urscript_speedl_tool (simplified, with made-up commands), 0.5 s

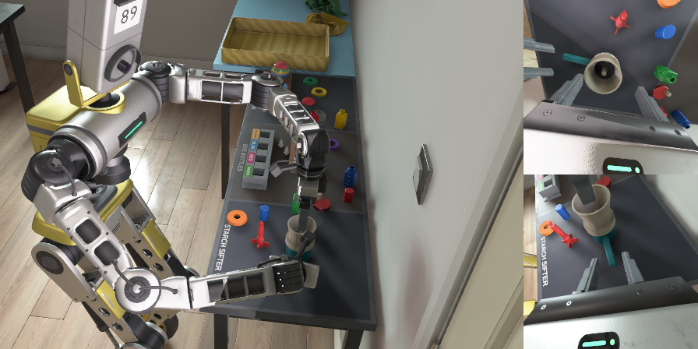R 129 942 845, 19 66 73, 97 1 -26, 40. L 148 882 979, -1 100 0, 14 0 99, 94. Base. Camera 1022, 3 62 79, 100 -5 0

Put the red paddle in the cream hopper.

right: speedl(in_tool([0.094, -0.092, 0.002, -0.66, -0.33, 0.69]), a=5)
right: rq_move(162)
left: speedl(in_tool([-0.021, 0.105, 0.005, 0.06, 0.07, -1.59]), a=5)
left: rq_move(37)
set_base([0.000, 0.000, 0.000])
